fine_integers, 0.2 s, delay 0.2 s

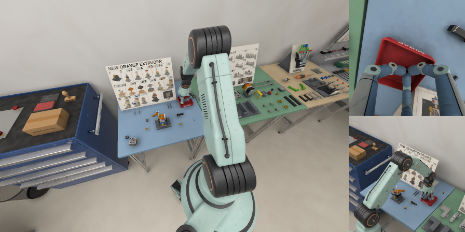R 451 -274 17, 1 -1 -100, 48 88 0, 5, tips 0 -11 133, 10 6 133, -9 5 132. Base. Camera 28 164 678, 45 -36 -82, -63 -77 0
45067,-27401,1744,7801,30340,-61,543,0,-1073,13303,999,569,13295,-871,476,13242,0,0,0

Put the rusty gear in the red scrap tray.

45054,-27401,1538,7804,30323,-69,254,0,-949,13230,815,445,13201,-772,423,13175,-13,11,0
